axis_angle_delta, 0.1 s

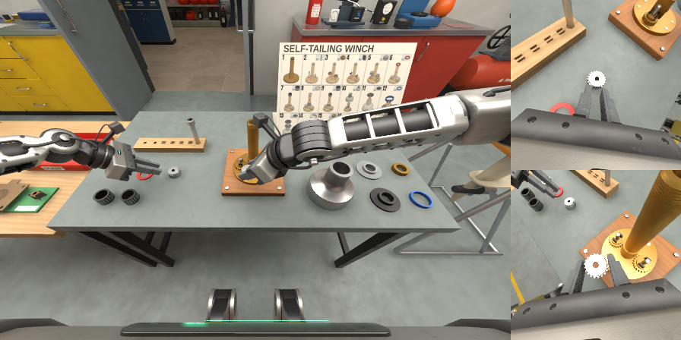R 415 20 115, 33 56 -76, 86 -51 0, 41. L 468 317 57, 34 -55 -76, -85 -53 0, 17. Base. Head 0 50. Camera 117 0 469, 64 0 -77, 0 -100 0

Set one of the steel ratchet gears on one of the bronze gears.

right position: 1.2 -4.4 0.3; rotation: -0.47 0.88 0.10 0.2; gripper: 3.1
left position: 0.0 0.0 0.0
base: 0.0 0.0 0.0
